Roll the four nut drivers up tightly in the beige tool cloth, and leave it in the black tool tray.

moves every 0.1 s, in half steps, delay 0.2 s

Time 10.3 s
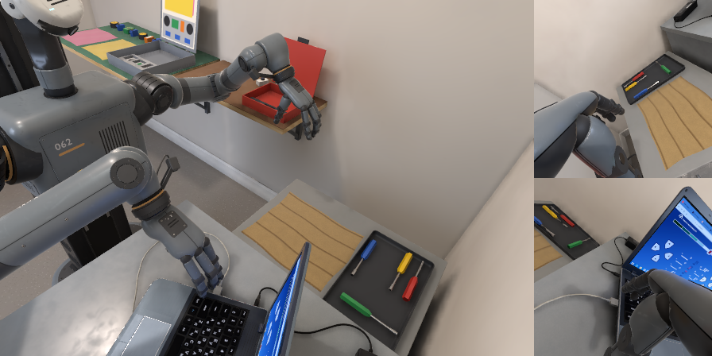C541 R472634337500600500582500443096t517487622i529606624m506607625r482607621e385603295 L528620447501600500418501557096t517513622i529394623m506393625r482393621e463627517

hold
R500494500 L500494500
R500480500e500482500 L500480500e500480500
R500464500e500462500 L500464500e500464500
R498456499e500456500 L498456499e500456500
R498458499e500460500 L498460499e500460500
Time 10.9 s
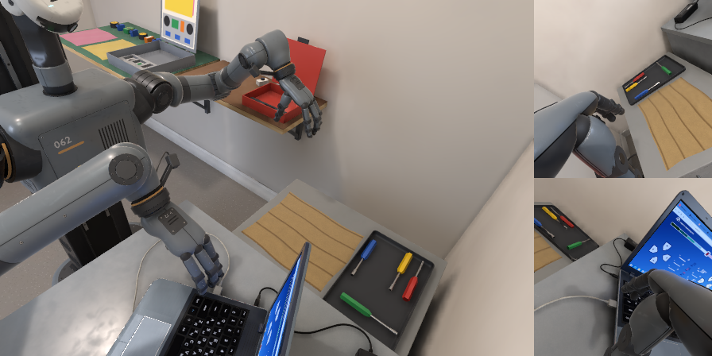C541 R472631337500600500582500443096t517487622i529606624m506607625r482607621e385601295 L528617447501600500418501557096t517513622i529394623m506393625r482393621e463625517

R500470500e500466500 L500468500e498468501
R500486500
hold
hold
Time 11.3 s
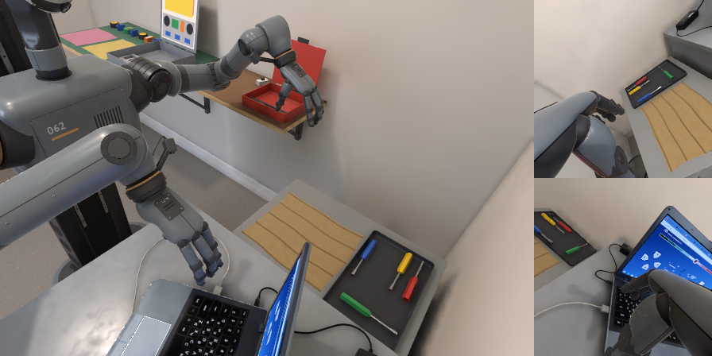C541 R472623337500600500582500443096t517487622i529606624m506607625r482607621e384592294 L528609447501600500418501557096t517513622i529394623m506393625r482393621e463616518

hold
hold
B499500500
B492500504
B478500509
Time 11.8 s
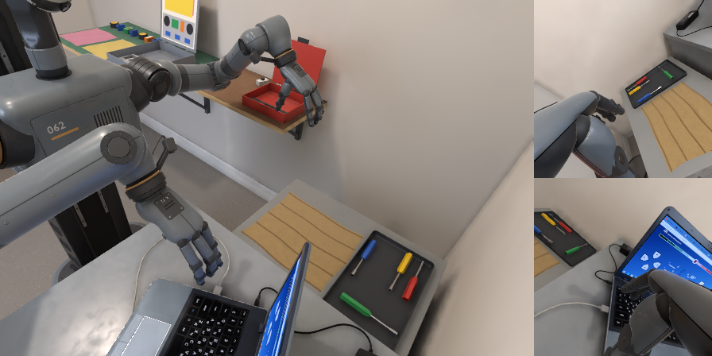C541 R472623337500600500582500443096t517487622i529606623m506607625r482607621e384592295 L528609447501600500418501557096t517513622i529394623m506393625r482393621e463616518

B464499516
B453499521
R496496505 L494496505 B445499524
B443499524
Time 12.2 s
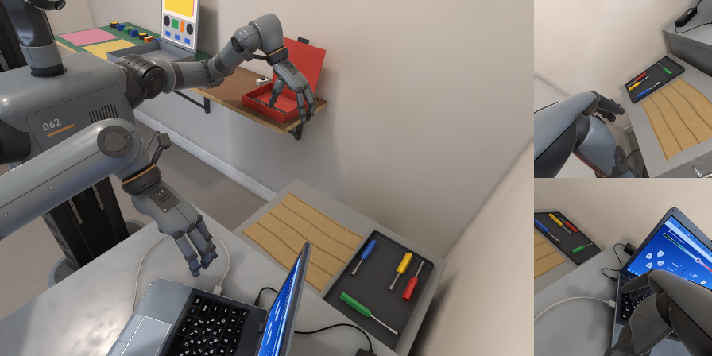C541 R466624346499600500584501446096t517487622i529606623m506607625r482607621e378592303 L518609458501600500416500554096t517513622i529394623m506393625r482393621e447616529

B447499523
L500500500 B455499520
L503502497 B465499514
B480500507
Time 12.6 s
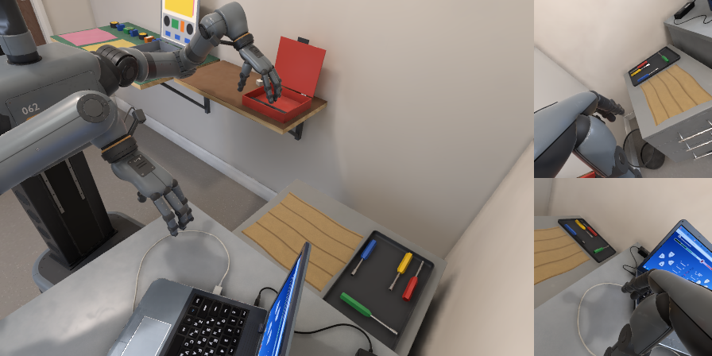C541 R452623364500600500587500451096t517487622i529606623m506607625r482607621e370592313 L497609479501600500413501549096t517513622i529394623m506393625r482393621e425616542

B494500502
B502500506
B504500515
B505500527
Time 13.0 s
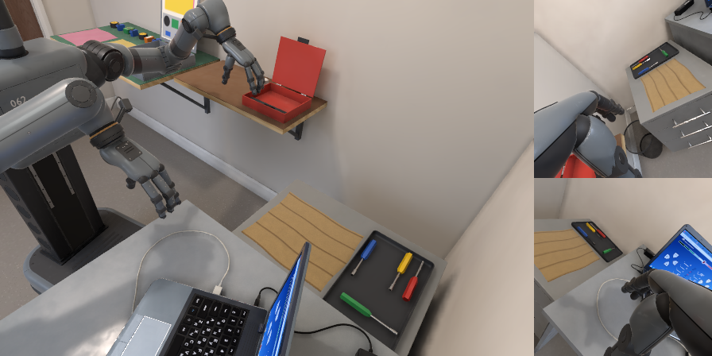C541 R445623372500600500589500454096t517487622i529606623m506607625r482607621e364592318 L486609488501600500411501546096t517513622i529394623m506393625r482393621e413616549

L498498506 B507500536
R501500502 B509500544
L502502501 B510500550
B511500557
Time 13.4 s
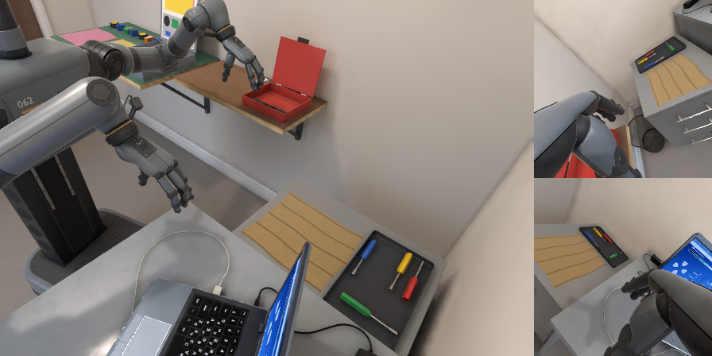C541 R454623379500600500592500461096t517487622i529606623m506607625r482607621e380592320 L485609499501600500408501538096t517513622i529394623m506393625r482393621e405616555

B513501563
R499498502 L498500501 B514501569
B514501573
L499500502 B515501576
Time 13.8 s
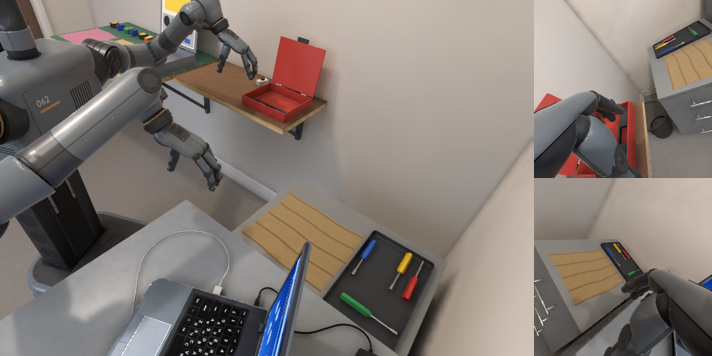C541 R469623398500600500598500479096t517487622i529606623m506607625r482607621e408592327 L478609522501600500402501521096t517513622i529394623m506393625r482393621e388616562

B516501579
B517501582
B517501583
B516501583
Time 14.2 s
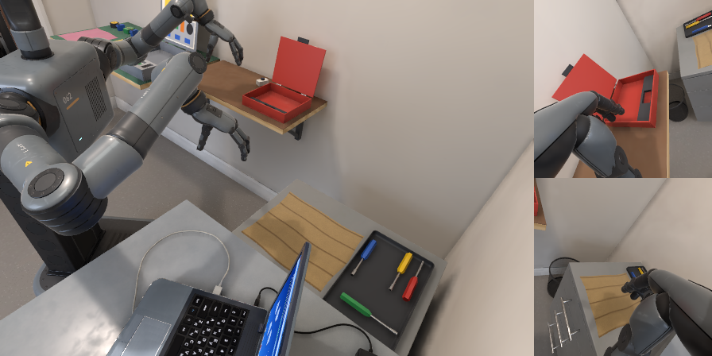C541 R481623423500600500600500498096t517487622i529606623m506607625r482607621e432592338 L465609545501600501400501501096t517513622i529394623m506393625r482393621e372616567

B516501582
B516501579
B515501575
B514501571
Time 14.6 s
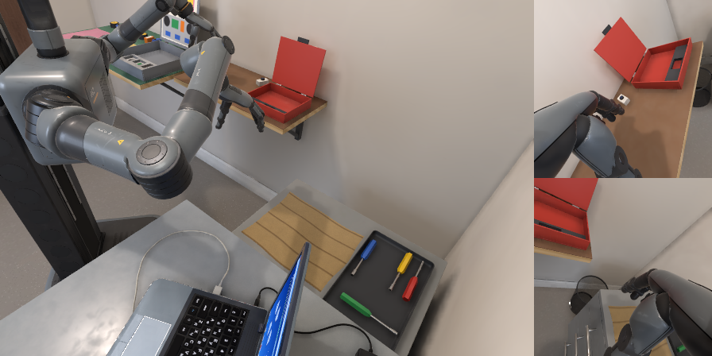C541 R489623455500600500597500523096t517487622i529606623m506607625r482607621e462592361 L443609570501600501403501477096t517513622i529394623m506393625r482393621e348616567

B513501567
B512501561
B511501553
B510501545
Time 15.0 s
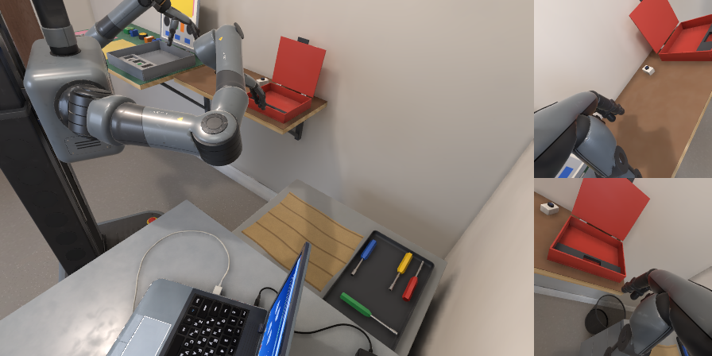C541 R488623487500600500589500546096t517487622i529606623m506607625r482607621e487592393 L417609588500600501411501454096t517513622i529394623m506393625r482393621e322616562

R501500498 L502500499 B508501538
B506501530
L501498498 B504501521
B502501511
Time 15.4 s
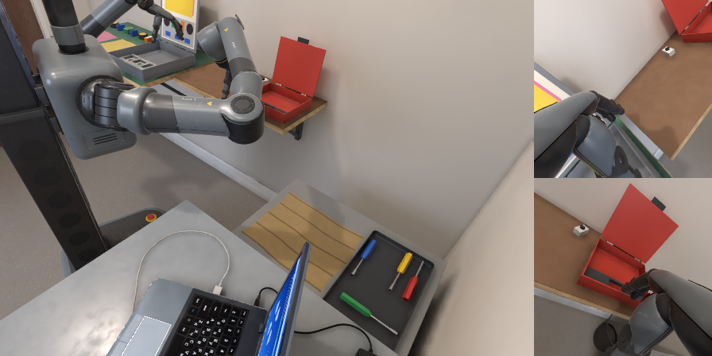C541 R485624503500600499583500556096t517487622i529606623m506607625r482607621e494592407 L402609595500600501418501443096t517513622i529394623m506393625r482393621e313616558

R501500496 L502498499
B501500496
B502500489
B502500482
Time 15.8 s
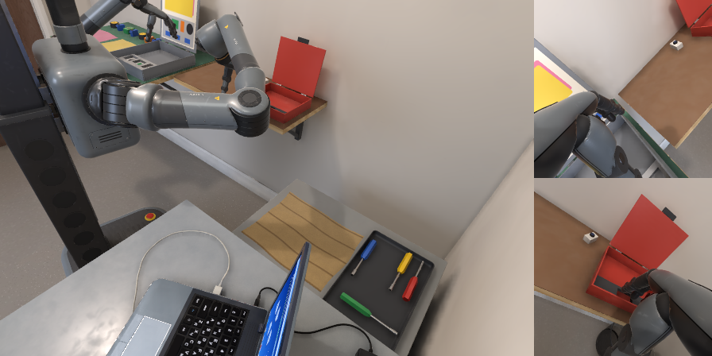C541 R484624508500600499580500560096t517487622i529606623m506607625r482607621e497592412 L397609596500600501420501440096t517513622i529394623m506393625r482393621e310616557

B503500476
R501500498 L501500498 B504500470
L502500499 B504500465
R502500499 B505500459
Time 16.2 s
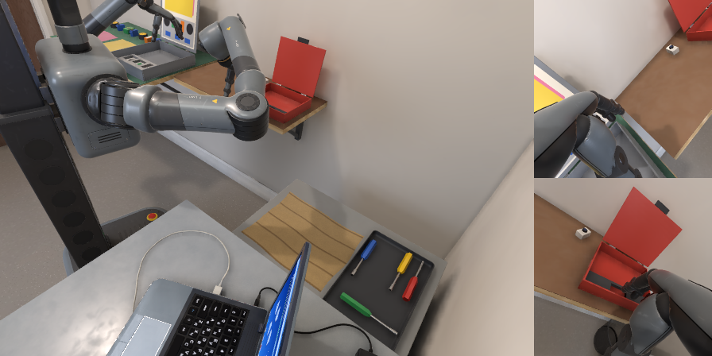C541 R487624504500600500583500556096t517487622i529606623m506607625r482607621e496592407 L405609596500600501417501444096t517513622i529394623m506393625r482393621e316616560

B506500454
B507500449
B508500444
B508500439
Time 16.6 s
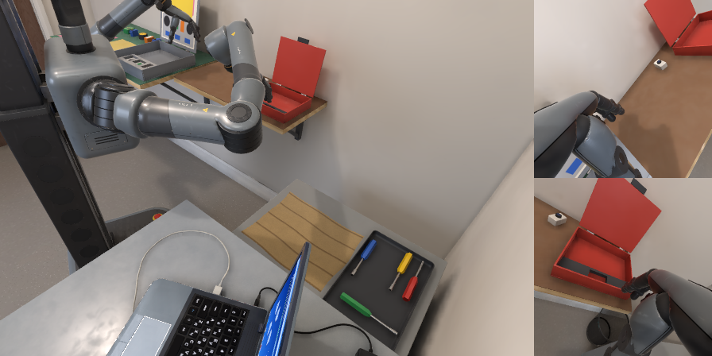C541 R496624488500600500590500544096t517487622i529606623m506607625r482607621e490592389 L427609591500600501410501456096t517513622i529394623m506393625r482393621e337616569

L502500499 B508500434
R499500498 B509500429
B510500426
B510500423
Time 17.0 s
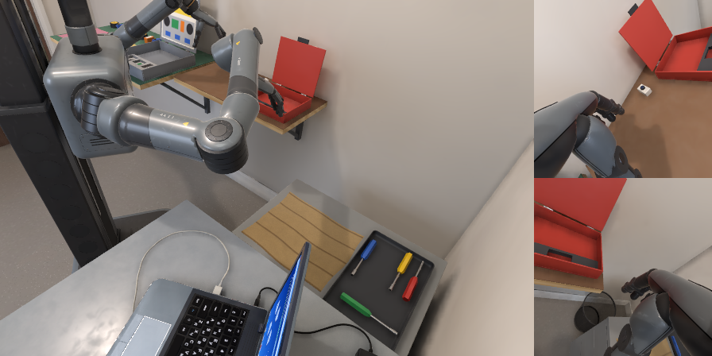C541 R504624470500600500596500529096t517487622i529606623m506607625r482607621e483592375 L453609582501600501404501471096t517513622i529394623m506393625r482393621e357616575

B511500420
B511500417
L501498498 B511499415
B511499413
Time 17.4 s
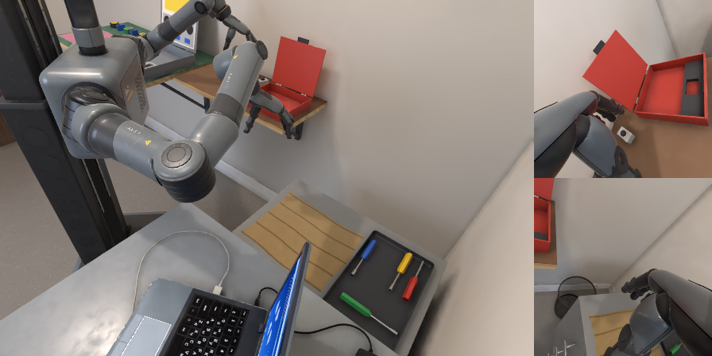C541 R510624438500600500600500504096t517487622i529606623m506607625r482607621e463592349 L489609560501600500400501496096t517513622i529394623m506393625r482393621e399616577

R499498498 B512499413
B512499413
B512499413
R500500500 B511499413
